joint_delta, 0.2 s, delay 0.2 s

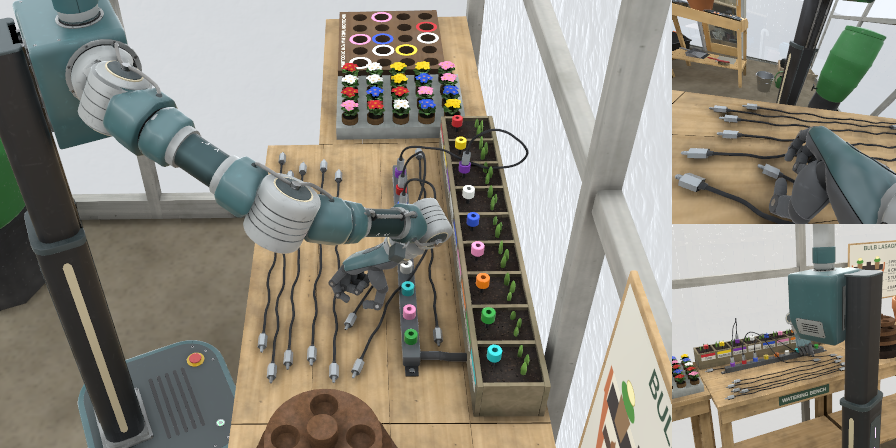R joints 62 57 -91 66 107 -98 -118, 384 -391 33, -28 -25 -93, -67 74 0, 14, tips 17 26 107, 17 68 107, 6 44 74, -10 40 66, -22 39 59. Torso joints 763. Base. Camera -40 -1353 1192, 28 69 -67, 92 -40 -3

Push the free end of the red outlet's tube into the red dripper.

R470485499463487526466501t500500500i500500500m500500500r500500501l500500499 B500500500
